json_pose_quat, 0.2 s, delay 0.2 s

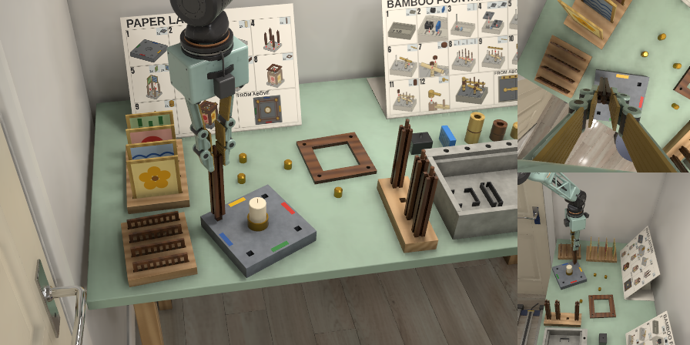R 712 -420 205, 0 0 -100, -90 -43 0, 21. Base. Camera 774 563 1019, -11 -74 -66, -99 16 -1
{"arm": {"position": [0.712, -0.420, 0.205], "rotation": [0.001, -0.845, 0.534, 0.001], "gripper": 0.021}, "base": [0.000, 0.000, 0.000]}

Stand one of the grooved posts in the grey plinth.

{"arm": {"position": [0.712, -0.420, 0.189], "rotation": [0.001, -0.846, 0.534, 0.000], "gripper": 0.000}}
